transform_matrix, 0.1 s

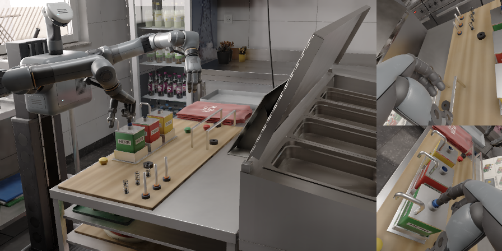R 510 -193 179, -2 -11 -99, 20 97 -11, 60, tips 17 -5 123, 28 98 125, 6 44 74, -13 40 66. L 624 174 240, -1 0 -100, -57 82 1, 36, tips 17 -21 124, 26 -73 124, 6 -73 124, -13 -40 67. Base. Camera 1389 -1451 649, -41 86 -31, 90 43 -2
right matrix: -0.980 0.197 -0.016 0.510 0.198 0.974 -0.107 -0.193 -0.006 -0.108 -0.994 0.179; gripper: 0.060; thumb: 0.017 -0.005 0.123; index: 0.028 0.098 0.125; middle: 0.006 0.044 0.074; ring: -0.013 0.040 0.066
left matrix: -0.825 -0.565 -0.015 0.624 -0.566 0.825 0.003 0.174 0.011 0.011 -1.000 0.240; gripper: 0.036; thumb: 0.017 -0.021 0.124; index: 0.026 -0.073 0.124; middle: 0.006 -0.073 0.124; ring: -0.013 -0.040 0.067
base: 0.000 0.000 0.000

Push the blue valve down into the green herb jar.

right matrix: -0.980 0.197 -0.016 0.510 0.198 0.973 -0.115 -0.195 -0.007 -0.116 -0.993 0.170; thumb: 0.017 -0.006 0.123
left matrix: -0.825 -0.565 -0.015 0.624 -0.566 0.825 0.003 0.175 0.011 0.011 -1.000 0.240; index: 0.026 -0.073 0.125; middle: 0.006 -0.073 0.125
